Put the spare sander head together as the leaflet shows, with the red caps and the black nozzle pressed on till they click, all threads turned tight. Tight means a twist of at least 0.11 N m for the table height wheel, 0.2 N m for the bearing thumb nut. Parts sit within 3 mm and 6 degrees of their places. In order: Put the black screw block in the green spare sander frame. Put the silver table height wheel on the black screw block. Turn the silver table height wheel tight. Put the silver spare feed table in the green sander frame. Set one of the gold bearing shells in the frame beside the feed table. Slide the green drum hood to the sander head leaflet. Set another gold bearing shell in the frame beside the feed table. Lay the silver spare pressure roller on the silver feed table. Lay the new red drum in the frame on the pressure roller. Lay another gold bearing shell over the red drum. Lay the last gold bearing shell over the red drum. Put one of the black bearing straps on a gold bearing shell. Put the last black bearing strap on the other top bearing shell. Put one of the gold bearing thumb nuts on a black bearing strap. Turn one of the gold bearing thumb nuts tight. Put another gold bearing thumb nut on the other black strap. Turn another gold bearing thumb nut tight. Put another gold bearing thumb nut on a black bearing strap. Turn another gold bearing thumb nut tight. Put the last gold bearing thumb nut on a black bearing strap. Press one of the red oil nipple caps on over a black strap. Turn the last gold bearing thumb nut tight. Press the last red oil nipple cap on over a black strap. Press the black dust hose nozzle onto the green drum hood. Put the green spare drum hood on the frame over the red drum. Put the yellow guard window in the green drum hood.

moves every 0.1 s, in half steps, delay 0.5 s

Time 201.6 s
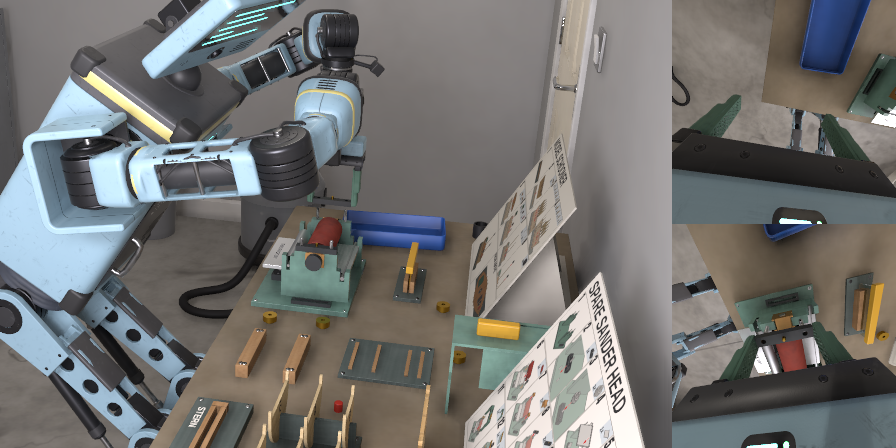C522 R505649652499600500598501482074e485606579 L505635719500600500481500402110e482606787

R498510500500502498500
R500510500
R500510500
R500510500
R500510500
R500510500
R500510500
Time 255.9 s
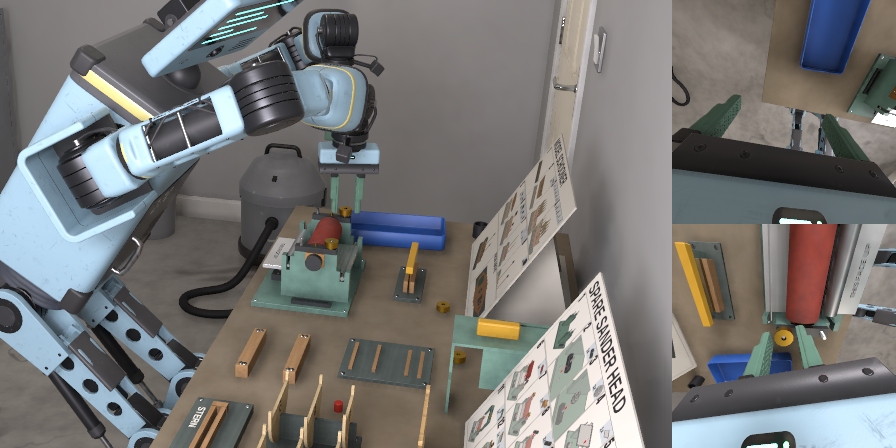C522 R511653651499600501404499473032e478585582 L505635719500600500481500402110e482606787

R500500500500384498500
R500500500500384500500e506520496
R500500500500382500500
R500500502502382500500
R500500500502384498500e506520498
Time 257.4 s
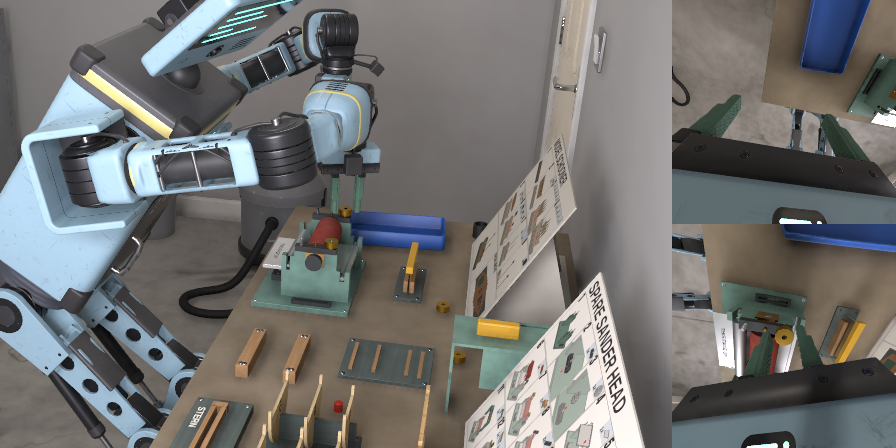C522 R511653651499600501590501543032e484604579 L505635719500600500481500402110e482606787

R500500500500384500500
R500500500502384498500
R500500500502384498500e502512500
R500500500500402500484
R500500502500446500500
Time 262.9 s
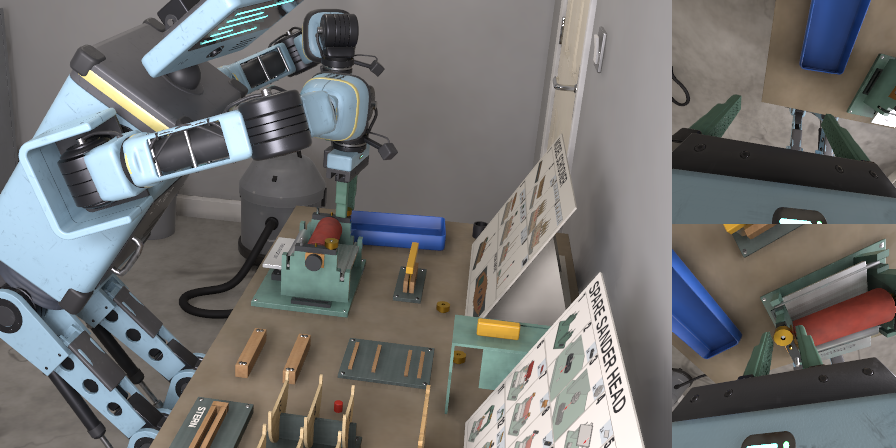C522 R511654651499600501486501401032e481594580 L505635719500600500481500402110e482606787

R500500500500382498500
R500500502500380498500
R500500500502382498500e504518498
R500500500502382500500
R500500500500382498500e502512498
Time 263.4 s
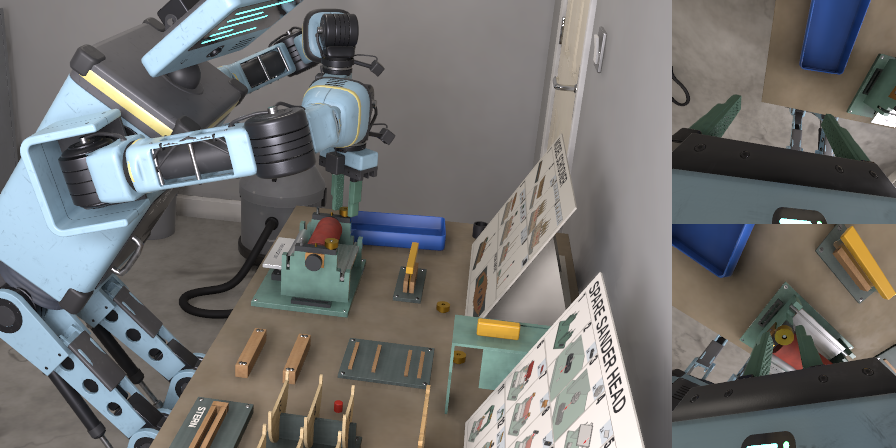C522 R511654651498600501583502444032e483600579 L505635719500600500481500402110e482606787

R500502502500382498500
R500500500500382498500
R500500500500380500500e502512500
R500500500502382500500
R500498500502382498500
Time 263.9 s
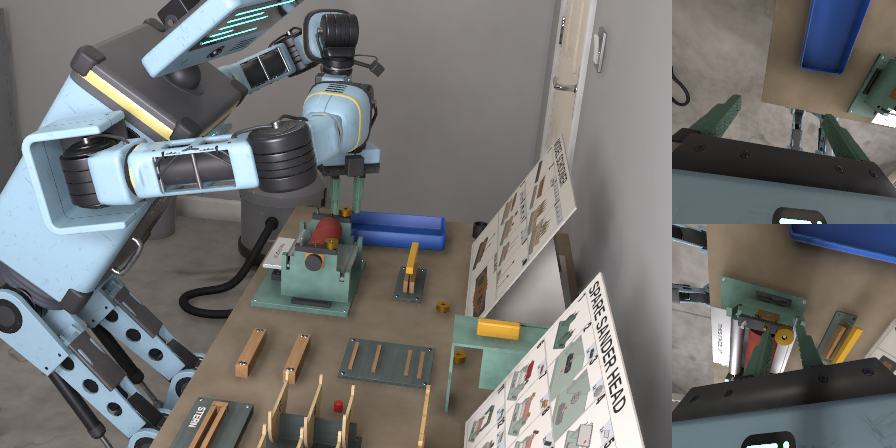C522 R511654651499600501586501550032e484605579 L505635719500600500481500402110e482606787

R500500500500382498500e502510502
R500500500500380498500
R500500500500384500484
R500502500500422500500
R500500502502468500500
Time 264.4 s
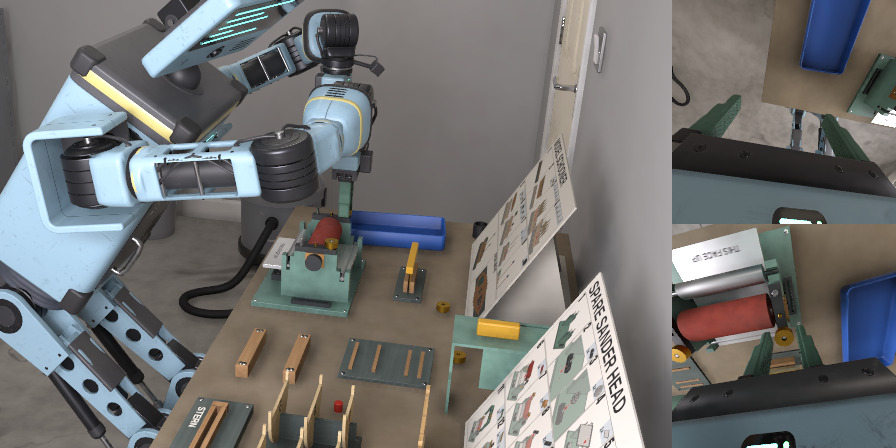C522 R511654651499600501493499600032e485609579 L505635719500600500481500402110e482606787

R500500502e498492496
R500500502500504500500e498492496
R500500502500542500500e500496502
R500500502500588502490
R500502500500612502500e498486498
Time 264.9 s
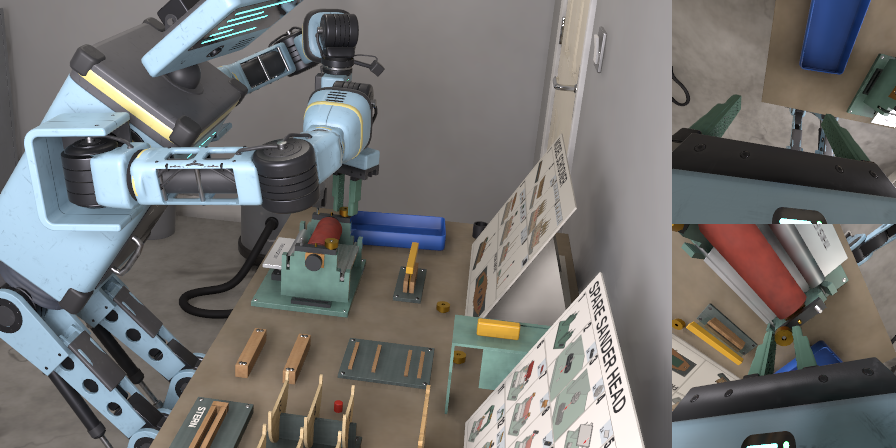C522 R511654651499600501417499555024e485612579 L505635719500600500481500402110e482606787

R498502500500618502500
R498502500498620502500
R498502500498618502500e498488502
R498502500500618502500
R498502500500618502500e496482498
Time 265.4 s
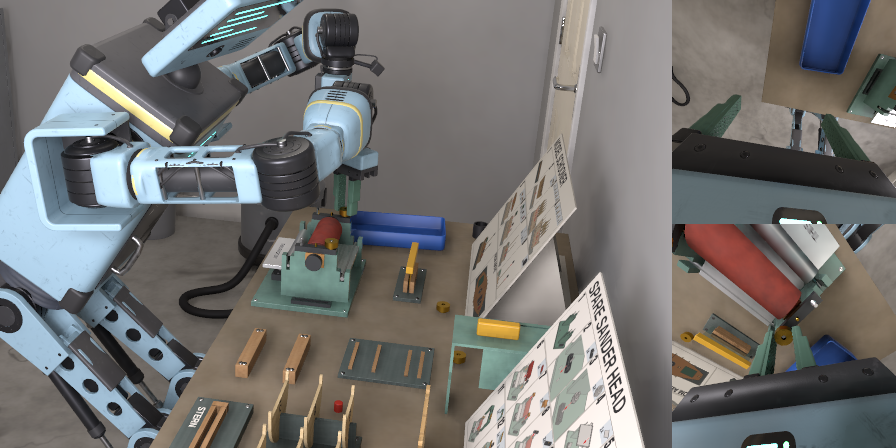C522 R511653651499600501447499585023e485609579 L505635719500600500481500402110e482606787

R498502500498618502500
R498502500498618502500
R498502500500618502500e496482500
R498502500500620502500
R498502500498620502500
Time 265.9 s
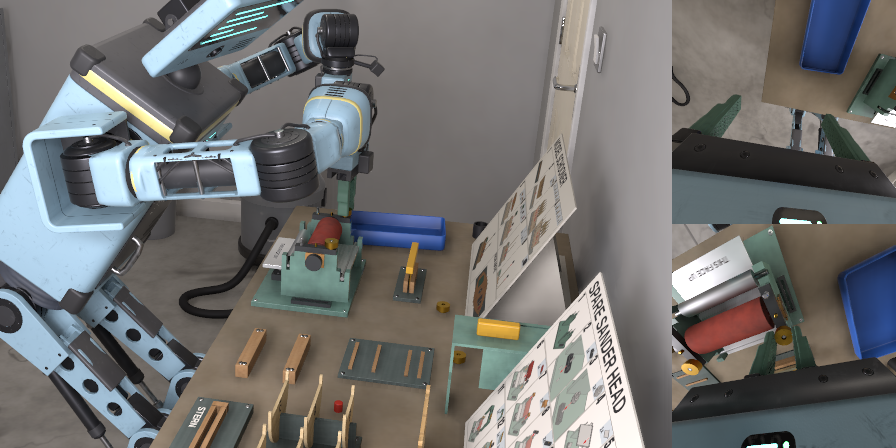C522 R511654651500600501553499585022e484605579 L505635719500600500481500402110e482606787

R498502500498618504500e496482504
R498502500500618504500
R498502500500620502500
R498502500500618502500e494480500
R498502500500618502500
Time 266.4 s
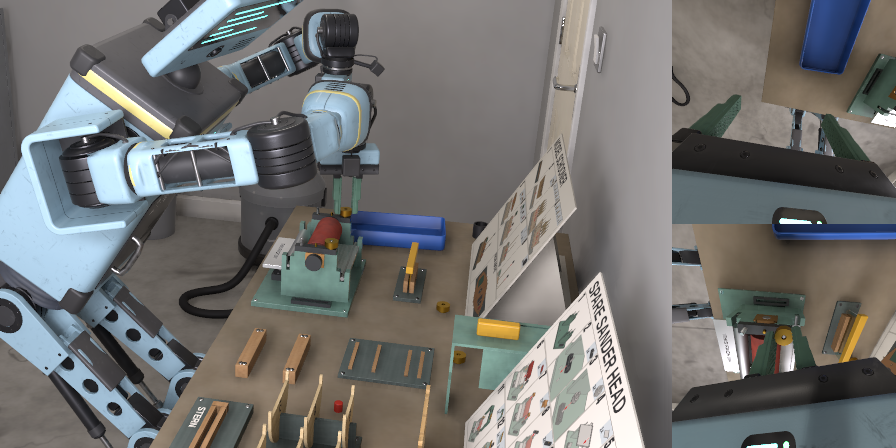C522 R511654651500600501598500478022e483601579 L505635719500600500481500402110e482606787

R498502500500620502500e492476503
R498502500500618502500
R498502500500618504500e492476507
R498502498500618504500
R498504498498618502500e491472509
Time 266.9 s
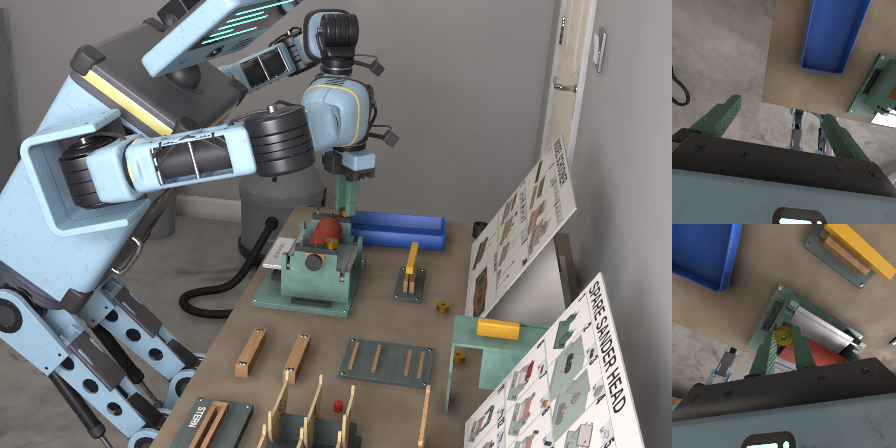C522 R511654651499600501534501406022e482595580 L505635719500600500481500402110e482606787

R498504498498618502500
R498504498498618502500e489470513
R498504498498616502500
R498504498498580502500
R498504498498532502500
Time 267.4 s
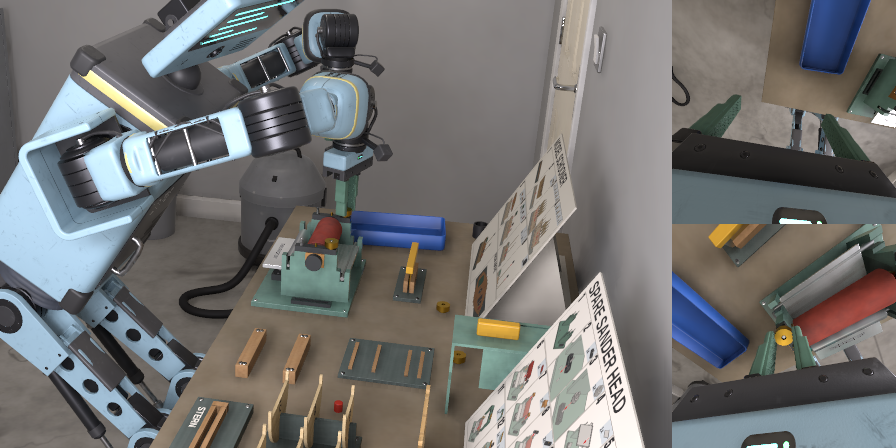C522 R511654651499600502430501428022e479588581 L505635719500600500481500402110e482606787

hold
hold
R500500500500500500500
hold
hold
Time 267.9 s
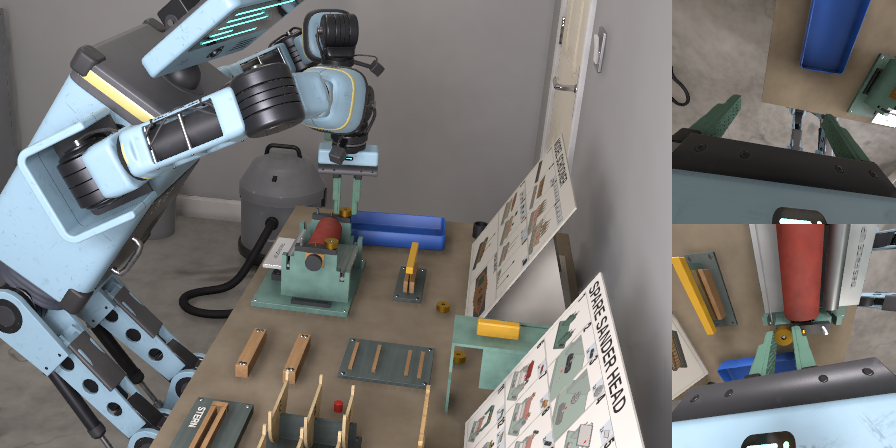C522 R511654652500600502401500511022e477582583 L505635719500600500481500402110e482606787

hold
R500500500500500500515
R500500500500500500510
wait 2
R500500500500498500500
R500500500500466502500e511526491
R498502498500420502500
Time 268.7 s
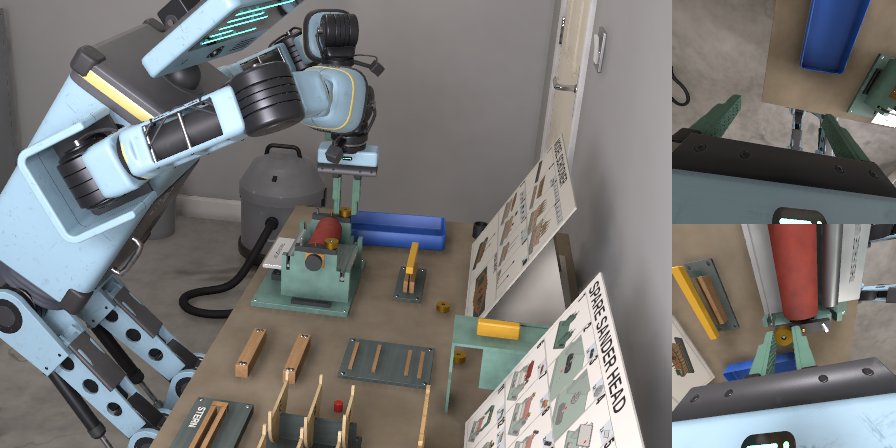C522 R511654651500600502401500513033e477582583 L505635719500600500481500402110e482606787

R500504498500392500500
R500502500500382498500
R500500500502382498500
R500500500502382498500e508524493
R500500500500382498500
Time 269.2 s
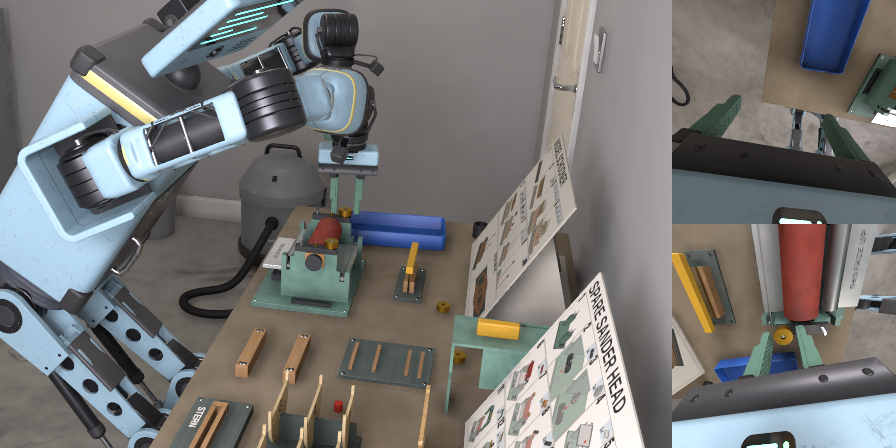C522 R511654651498600502401499484032e479587582 L505635719500600500481500402110e482606787

R500500500500380500500
R500502500500382500500e506522498
R500500500500382500500
R500498500500382498500
R500500500502382498500e504518496
